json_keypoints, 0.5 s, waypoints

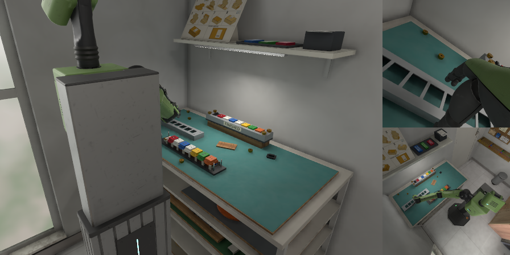R 517 -614 909, 4 -2 -100, 3 -100 2, 96, tips 15 -9 124, 24 103 125, 6 102 125, -10 40 66. Base. Camera -708 234 1483, 70 -59 -40, -64 -77 1
{"arm": {"points": [511.9, -611.4, 1028.4, 515.0, -556.0, 907.2, 518.2, -672.0, 909.8], "thumb": [15.0, -8.9, 124.0], "index": [23.9, 102.5, 125.4], "middle": [6.4, 102.4, 125.2], "ring": [-9.9, 40.1, 66.5]}, "base": [0.0, 0.0, 0.000]}

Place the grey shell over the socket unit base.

{"arm": {"points": [510.0, -640.8, 1014.0, 506.7, -583.7, 893.6, 512.8, -699.5, 894.3], "thumb": [15.0, -9.2, 124.2], "index": [23.8, 102.7, 125.0], "middle": [6.4, 102.9, 125.1], "ring": [-9.9, 40.2, 66.7]}, "base": [-0.3, 0.0, 0.000]}
